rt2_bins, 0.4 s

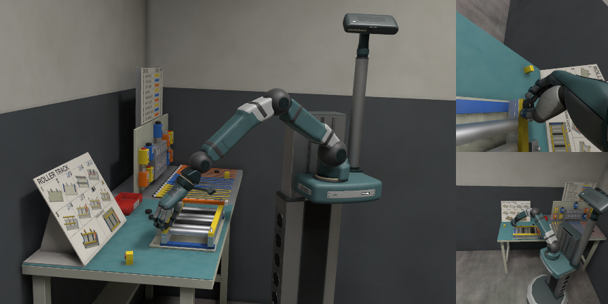R 190 -679 81, -24 -14 -96, 52 -86 0, 24, tips 15 27 125, 24 66 126, 7 67 126. Base. Camera 1681 -941 628, -94 30 -19, 29 96 4

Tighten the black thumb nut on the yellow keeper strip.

0 128 128 128 128 128 128 243 129 140 124 127 122 126 127 122 126 128 128 128
